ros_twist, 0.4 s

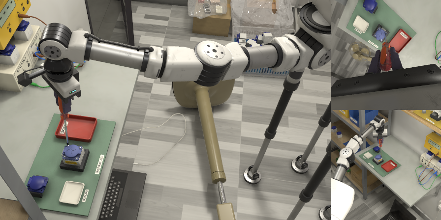R 958 -32 258, 13 -2 -99, 41 -91 7, 22. Base. Camera 883 662 1066, -18 -59 -79, -96 29 0

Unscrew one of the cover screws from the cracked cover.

twist: {linear: {x: 0.003, y: -0.001, z: -0.020}, angular: {x: -0.09, y: 0.02, z: 0.72}}
gripper: {position: 0.000}
cmd_vel: {linear: {x: 0.000, y: 0.000}, angular: {z: 0.000}}
